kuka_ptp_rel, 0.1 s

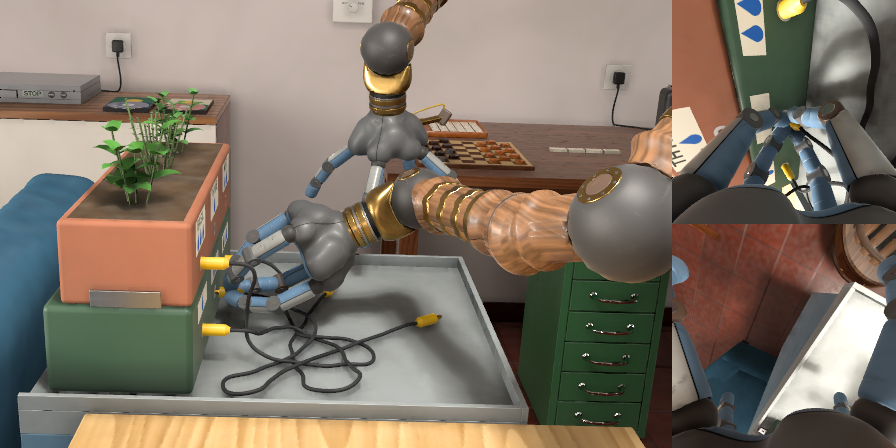R joints 34 89 -114 107 80 -80 -4, 603 -165 86, -4 -22 -97, 17 96 -22, 195, tips 0 -136 159, 137 0 162, 0 138 162, -139 0 162. L joints 51 53 -112 104 -16 -71 134, 788 175 60, 88 14 -45, -21 -75 -63, 4, tips 0 19 177, 5 5 174, -5 -5 174, -20 -1 178. Torso joints 361. Camera 495 1308 510, 13 -95 -30, -99 -14 3

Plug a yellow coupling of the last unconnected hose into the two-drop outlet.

L: PTP_REL {A1 0.01, A2 -0.08, A3 -0.03, A4 0.00, A5 -0.15, A6 -0.04, A7 0.10}
L: GRIP(0.0)
